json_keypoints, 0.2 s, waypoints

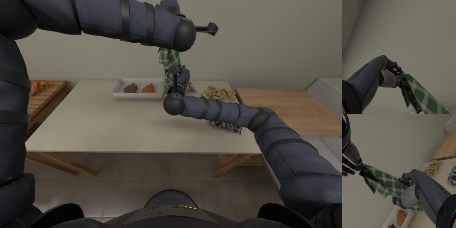R 608 -6 1209, 87 49 -9, 49 -87 0, 36, tips 15 22 124, 21 73 125, 4 72 125, -13 72 121, -28 74 109. L 684 7 1352, 80 18 -57, -56 -13 -82, 0, tips 21 -48 121, 23 -60 127, 5 -46 121, -13 -49 122, -28 -52 110. Base. Head 0 50. Camera 127 0 1473, 64 0 -77, 0 -100 0
{"right": {"points": [504.2, -64.8, 1220.0, 594.5, 18.3, 1208.7, 621.9, -30.2, 1208.7], "thumb": [15.2, 21.7, 124.1], "index": [21.3, 72.8, 125.0], "middle": [3.7, 72.0, 125.3], "ring": [-12.7, 72.3, 121.3], "little": [-27.7, 74.5, 109.2]}, "left": {"points": [588.0, -15.1, 1420.8, 678.2, 5.4, 1343.6, 689.4, 7.9, 1360.0], "thumb": [21.4, -48.1, 120.9], "index": [22.7, -60.0, 126.6], "middle": [4.8, -46.3, 121.2], "ring": [-12.7, -49.4, 121.9], "little": [-27.8, -51.5, 109.6]}, "base": [0.0, 0.0, 0.000], "head": [-0.001, 0.875]}

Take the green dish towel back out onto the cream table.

{"right": {"points": [510.1, -58.0, 1188.1, 603.2, 18.7, 1207.5, 625.1, -21.7, 1207.5], "thumb": [15.3, 26.2, 123.3], "index": [21.3, 70.2, 124.9], "little": [-27.9, 74.4, 108.8]}, "left": {"points": [587.5, -14.9, 1420.7, 678.1, 5.5, 1344.1, 689.2, 8.0, 1360.5], "thumb": [20.2, -75.8, 103.5], "index": [19.3, -34.2, 115.1], "middle": [4.7, -44.8, 120.0], "little": [-27.6, -53.3, 109.6]}, "base": [0.0, 0.0, -0.001], "head": [-0.001, 0.884]}
